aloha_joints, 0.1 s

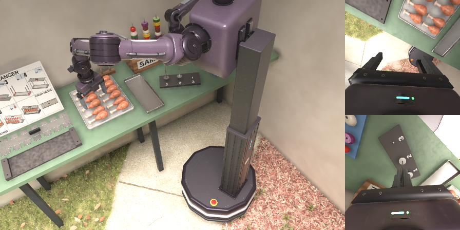R joints 75 37 -101 107 -74 -18 140, 389 -123 154, 0 0 -100, -33 95 0, 5. L joints -39 122 17 100 -59 20 121, 452 431 291, 0 0 -100, 0 -100 0, 110. Torso joints 947. Base. Camera -452 927 1245, 43 -49 -76, -80 -60 -7
[-0.683, 2.129, 0.294, 1.742, -1.038, 0.341, 2.108, 1.00, 1.304, 0.645, -1.768, 1.871, -1.285, -0.311, 2.441, 0.05, 0.947, 0.000, 0.000, 0.000]

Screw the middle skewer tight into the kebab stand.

[-0.682, 2.129, 0.294, 1.743, -1.038, 0.341, 2.109, 1.00, 1.305, 0.645, -1.768, 1.872, -1.288, -0.310, 2.442, 0.18, 0.947, 0.000, 0.000, 0.000]
